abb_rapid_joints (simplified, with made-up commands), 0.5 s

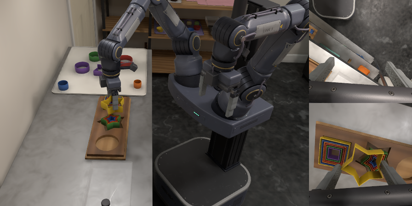R joints -20 43 0 79 -21 67 44, 526 -68 101, 0 0 -100, 23 97 0, 84. L joints -16 0 -17 88 -20 92 -2, 372 328 291, 0 0 -100, 0 100 0, 110. Torso joints 438. Base. Camera 953 841 833, -46 -66 -60, -84 54 4
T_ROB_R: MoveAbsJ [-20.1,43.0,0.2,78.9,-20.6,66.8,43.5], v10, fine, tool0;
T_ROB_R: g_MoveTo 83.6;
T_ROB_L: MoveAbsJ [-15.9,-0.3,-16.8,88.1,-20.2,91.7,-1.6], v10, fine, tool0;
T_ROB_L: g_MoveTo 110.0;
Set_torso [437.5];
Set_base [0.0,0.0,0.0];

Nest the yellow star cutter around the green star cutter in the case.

T_ROB_R: MoveAbsJ [-21.4,49.9,0.2,71.4,-20.2,67.5,45.1], v100, fine, tool0;
T_ROB_R: g_MoveTo 78.2;
Set_base [0.0,-0.1,0.0];
